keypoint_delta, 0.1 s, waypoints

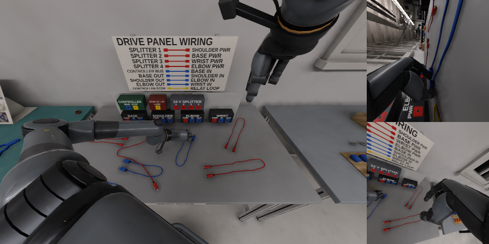R 169 153 267, 0 100 0, 49 0 87, 16, tips 17 24 124, 26 69 125, 6 44 75, -13 40 67. L 20 579 481, 35 64 69, -94 25 25, 14, tips 15 -25 123, 25 -68 125, 6 -44 75, -13 -40 66. Base. Head 30 44. Camera 597, 0 69 72, 100 0 0

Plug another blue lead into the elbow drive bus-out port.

R500500501501500504497500496t500500500i500500500m500500500r500500500 L500502500505499498494502500t502496500i500504500m500500500r500500500 B500500500 E501502
